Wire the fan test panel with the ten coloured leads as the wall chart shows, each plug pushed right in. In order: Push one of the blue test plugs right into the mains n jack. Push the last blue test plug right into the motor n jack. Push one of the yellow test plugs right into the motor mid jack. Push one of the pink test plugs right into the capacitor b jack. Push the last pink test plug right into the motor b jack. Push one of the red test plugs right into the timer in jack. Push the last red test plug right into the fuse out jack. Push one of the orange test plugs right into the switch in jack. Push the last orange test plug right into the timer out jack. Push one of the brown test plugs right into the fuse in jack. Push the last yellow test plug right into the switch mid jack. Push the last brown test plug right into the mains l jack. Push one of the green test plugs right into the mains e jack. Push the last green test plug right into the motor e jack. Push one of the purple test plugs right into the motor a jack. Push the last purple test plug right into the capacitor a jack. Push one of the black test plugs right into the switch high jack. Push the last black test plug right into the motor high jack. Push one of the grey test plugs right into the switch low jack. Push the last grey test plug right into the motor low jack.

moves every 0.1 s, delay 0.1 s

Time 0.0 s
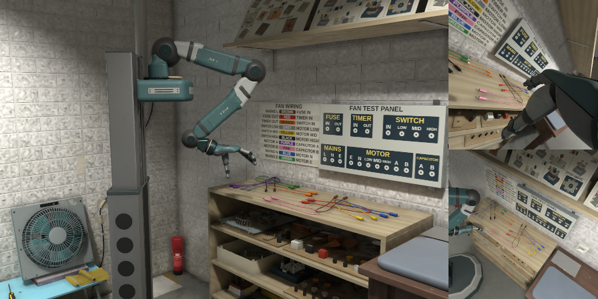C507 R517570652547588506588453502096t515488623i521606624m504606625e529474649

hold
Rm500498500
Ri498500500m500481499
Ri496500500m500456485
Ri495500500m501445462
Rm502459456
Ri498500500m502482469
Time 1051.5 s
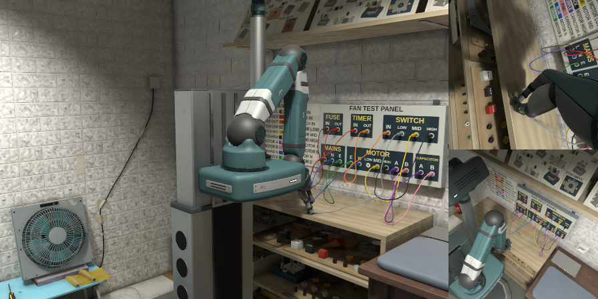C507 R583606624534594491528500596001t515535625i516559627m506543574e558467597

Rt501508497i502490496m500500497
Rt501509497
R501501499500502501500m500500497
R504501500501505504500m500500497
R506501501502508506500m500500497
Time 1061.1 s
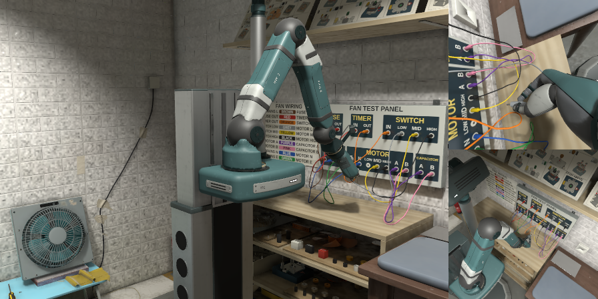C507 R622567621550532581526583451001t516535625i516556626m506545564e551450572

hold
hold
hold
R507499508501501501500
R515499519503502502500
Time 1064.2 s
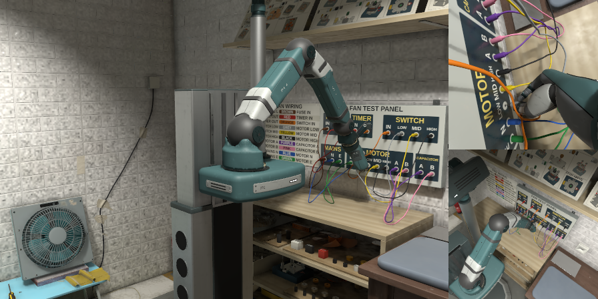C507 R642569654543539581516586451001t516535625i517556626m507545564e563463587

hold
hold
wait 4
R500500501t500507498i500493498m500500501
R501500502
R502500502
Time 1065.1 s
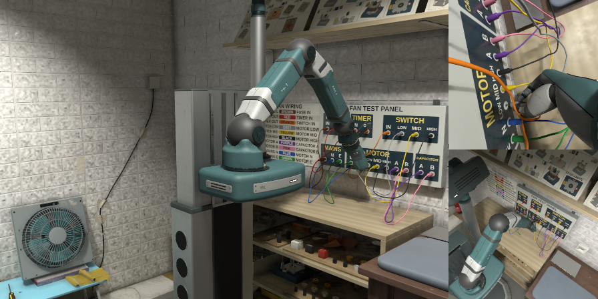C507 R642569654543539581516586451001t515535625i517556626m507545564e563463587

hold
Rm500500501
R500499500
hold
hold
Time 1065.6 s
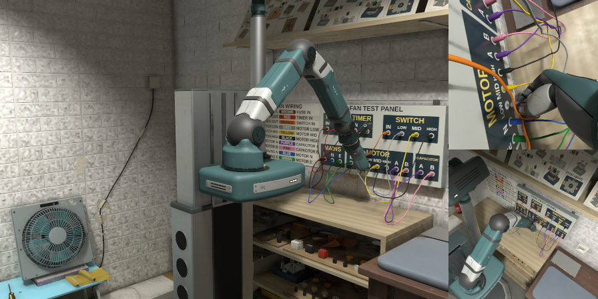C507 R643569655543539581516586451001t515535625i516557626m507545566e563464587

R500500500
hold
hold
hold
R501500501
hold
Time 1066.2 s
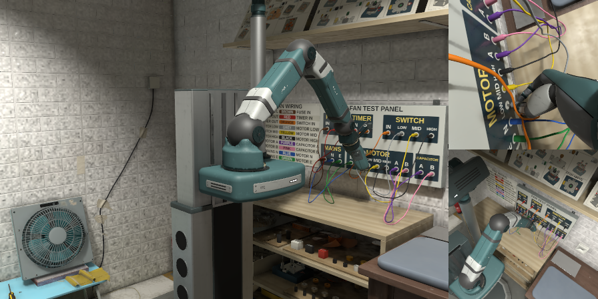C507 R643569655543539581516586451001t515535625i516557626m507545566e563464587

R501500501
Rm500499501
Rt501506499i501494498
Rt501507498i501493497
Rt501508498i502492497m500500499
R501500501t501509497i502491497m500501498
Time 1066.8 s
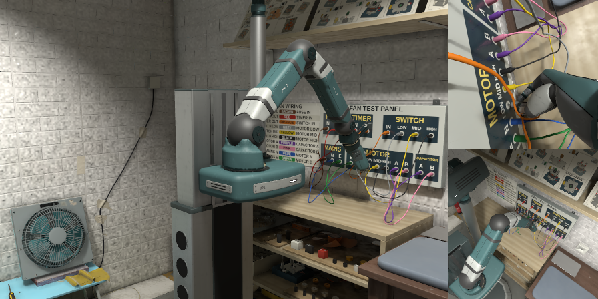C507 R643569655543539581516586451000t515535625i516556626m507544567e563464587

R501500501t501507498i501493498
R502500501
R502499502t501508498i501491498
R502499502t501509497i501490497m500500499
Rt502510497i502488496
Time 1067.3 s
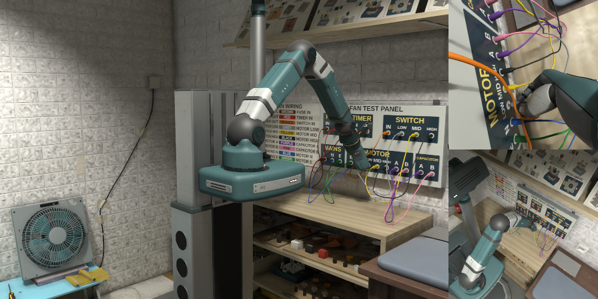C507 R644569655543539581516586451000t514535624i516557626m507545565e564464588

Rt502512496i502487495m500500499
Rt502513496m500500499
hold
Ri502487495
R502500502
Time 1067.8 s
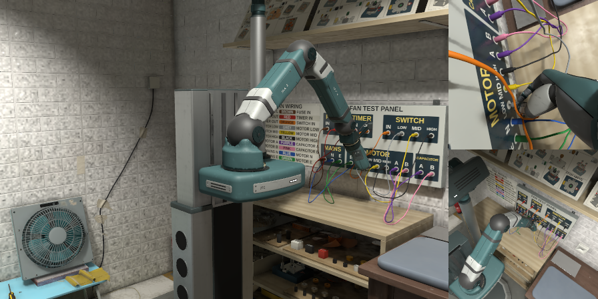C507 R644569655543539581516586451000t514536624i516556626m507545564e564465588

hold
R503500502m500500499
hold
hold
R500500500
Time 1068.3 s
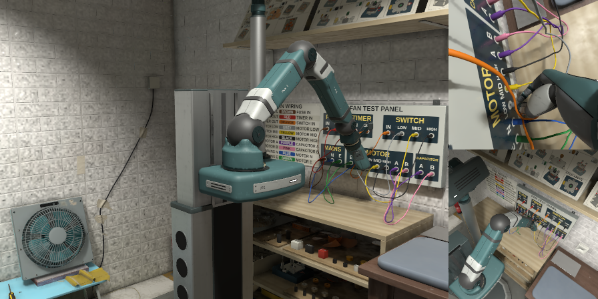C507 R645569656543539581516586451000t514536624i516556626m507545563e564465588

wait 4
Rt502512497i502488496m500500501
Rt502505498i501496498m500499505
Rt502498500i500504500m500499510
Rt501495500i499507500m500500507
Rt501495500i499507500m500500503
Rm499500502
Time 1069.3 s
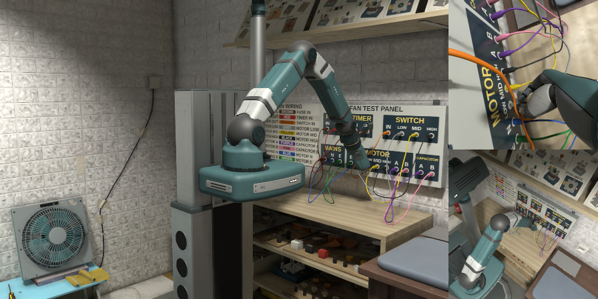C507 R645569656543539581516586451003t515533624i516559626m507544571e564465588

Rt500499500i499504499m499500503
hold
R499501500500499498500
R497501499501497495500i499501500
R495501497502496492500i500500501
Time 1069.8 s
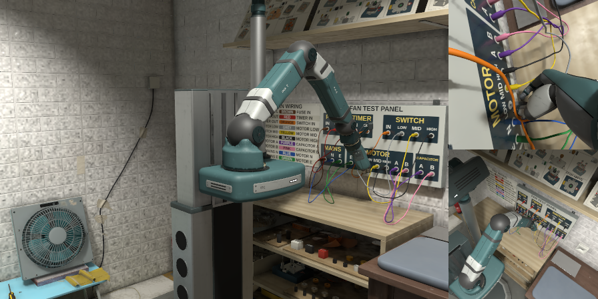C507 R645569656543538582517586451009t515531624i515565625m506544574e564465588

R494502495502495491500
R494503495502495491500i500499501
R494502496502496492500i500498500
R496501497501497494500
hold
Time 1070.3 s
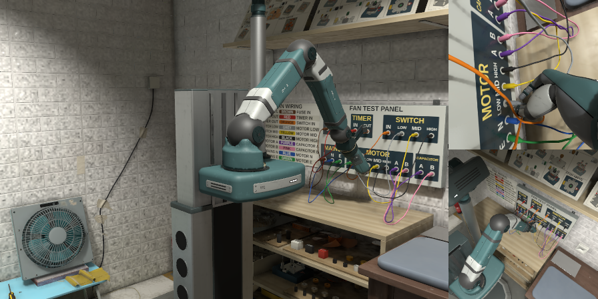C507 R642570654541529586534583456008t515531624i515564626m506544574e563464587

R499501500
hold
Rt500505500i500495500
hold
R501500500t500505500i500494500
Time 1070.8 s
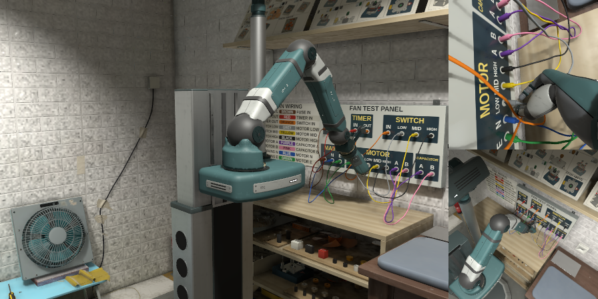C507 R641570654540528587536583457006t515531624i515562626m506544574e563464587

Rt500505500i501494500
Rt500504500i501494500
Rt501499500i501495500
Rt501508498i501491497m500500499
Rt501509497i501490496m501500498
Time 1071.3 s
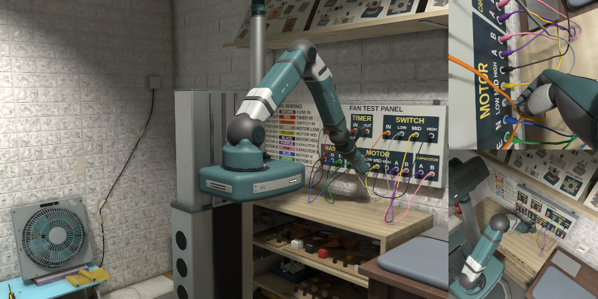C507 R641570654540528587536583457000t515536625i516556627m506544574e564464587

Ri501492497m501500497
Rt501510497i502491497m500500497
R501499501t501511497i502490497m500500497
R503498503i502489496m500500497
R504498504t501512496i502487495m500500497
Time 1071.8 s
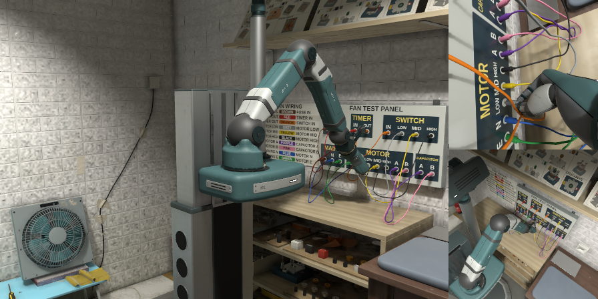C507 R641570654540528587536583457000t515537624i517554626m506544570e564464587

R506498505t502513496i502486495m500500497
R508498507t502514495i502485494m500500497
R509498508t503515495i503484494m500500497
R509498508t502516494i503483493
R510497509t503517494i503482493
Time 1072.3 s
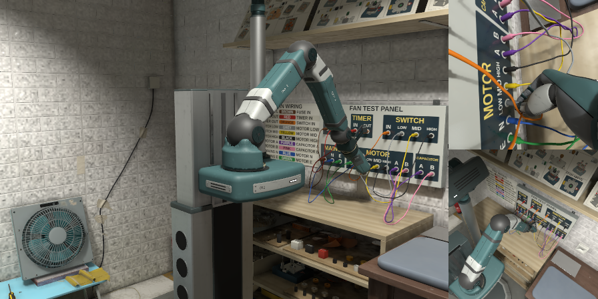C507 R643570655540529587536583456000t514538624i516554626m506544566e564465588

R511498509t503516495i503484494
Rt503510497i502489496m500500501
Rt503508498i501492497m500500502
hold
Rm500500503
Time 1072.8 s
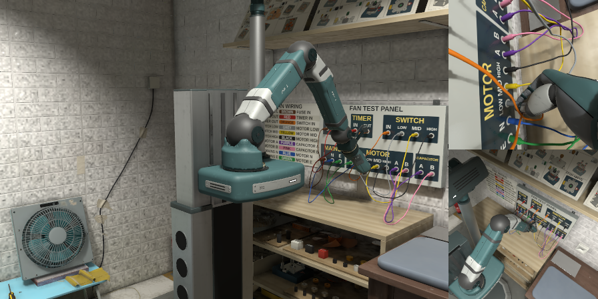C507 R643570655540529587535583456000t512537624i516555626m506544566e565465588

R508499508
hold
Rt507509498i502487496
Rt507507499i502489497
R506500507m500500501
R502501504t507504499i502492497m500499502
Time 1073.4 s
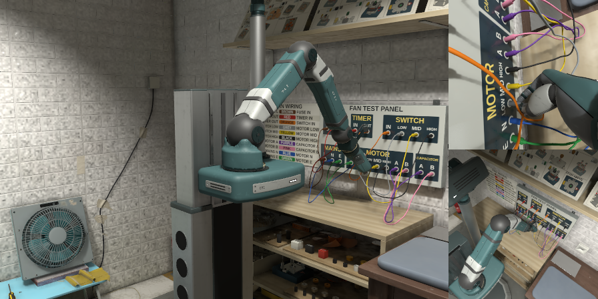C507 R644569655540529587536583456000t509538624i516557627m506544568e565466588

R498502501t506498500i500499498m500499504
R498502500t505493500i499505498m500500505
R499501499t504496500i499503499
R496498493t503490501i499510500
R492495485500501500500t501493500i499510500
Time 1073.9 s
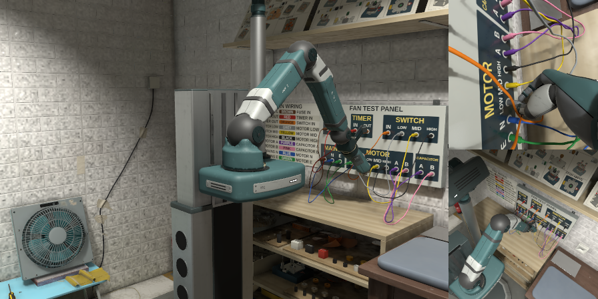C507 R643570655540528587536583457003t514533624i516560625m506544574e564465588

R485492475500502500500t500495500i499509500
R479491468500502500500i500502500
R474488464500503501500i500498500
R471485463499503502500
R465483469498501502500
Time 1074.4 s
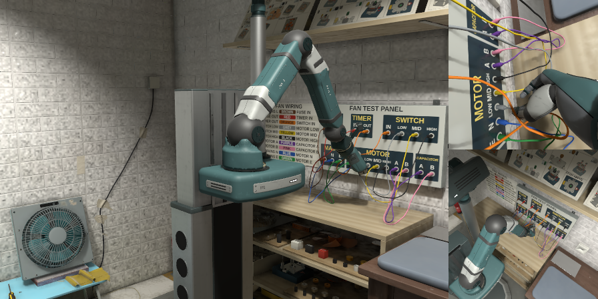C507 R634565641544528586534583455014t515527624i515568625m506544574e558456580

R460482477498498503500
R456484490497496503500
R453485501497493504500
R452486508497491504500
R451487511497490503500
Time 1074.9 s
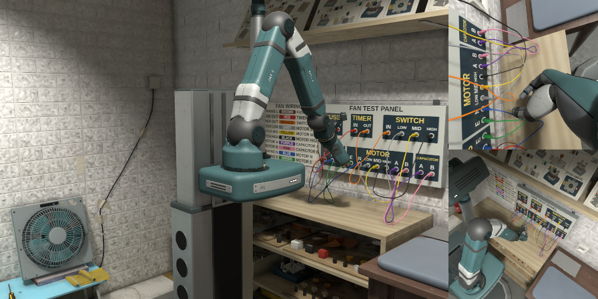C507 R612557632538534586532582453013t515527624i515567625m506544574e540445569

R452488512497490503500
R455489513497490503500
R462491511497491503500
R470492509498493502500
R482495506499496501500
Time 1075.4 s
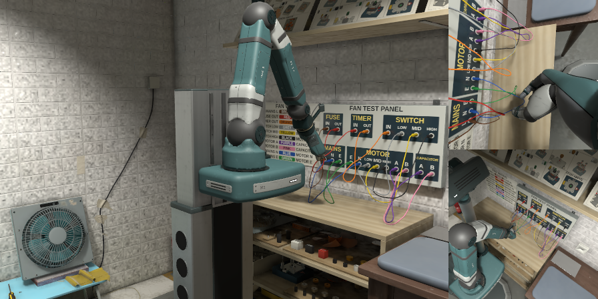C507 R589551636522540589536582455013t515527624i515567625m506544574e526440560

hold
hold
R499500502
hold
hold
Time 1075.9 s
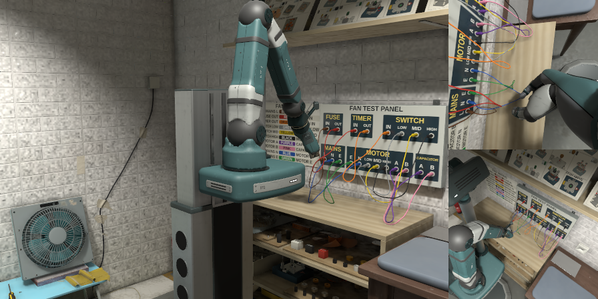C507 R584550638518541590536582455013t515527624i515567625m506544574e524440559

hold
hold
hold
hold
hold
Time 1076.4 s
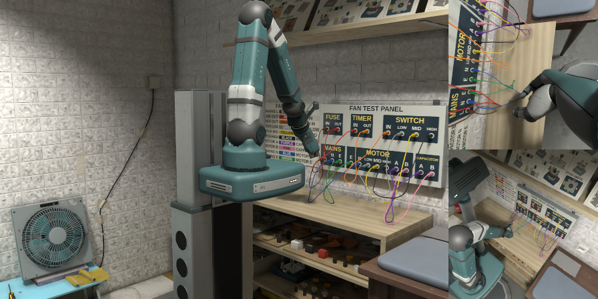C507 R584550638518541590536582455013t515527624i515567625m506544574e524440559

hold
hold
hold
hold
hold
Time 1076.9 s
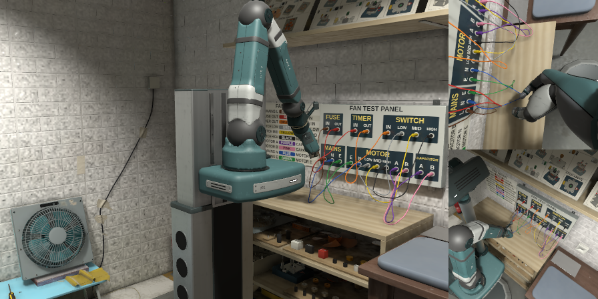C507 R584550638518541590536582455013t515527624i515567625m506544574e524440559

hold
hold
hold
hold
hold
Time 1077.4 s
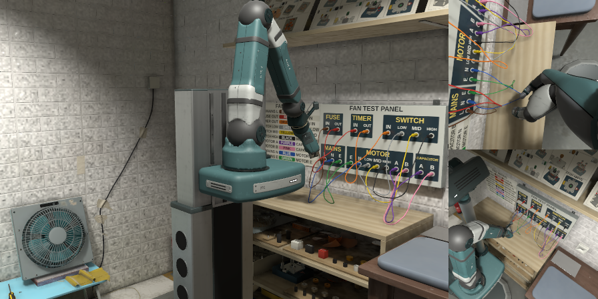C507 R584550638518541590536582455013t515527624i515567625m506544574e524440559

hold
hold
hold
hold
hold
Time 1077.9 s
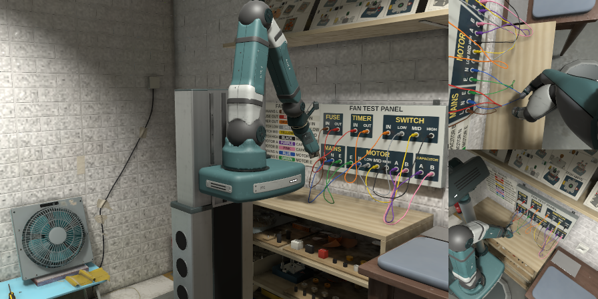C507 R584550638518541590536582455013t515527624i515567625m506544574e524440559

hold
hold
hold
hold
hold
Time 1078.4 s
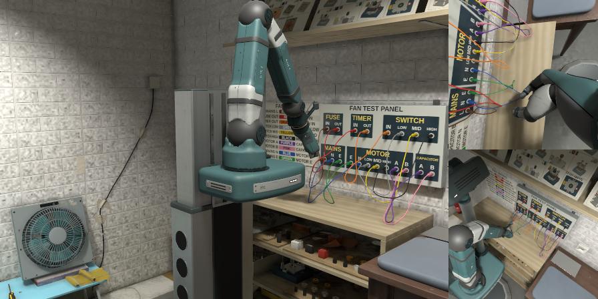C507 R584550638518541590536582455013t515527624i515567625m506544574e524440559

done
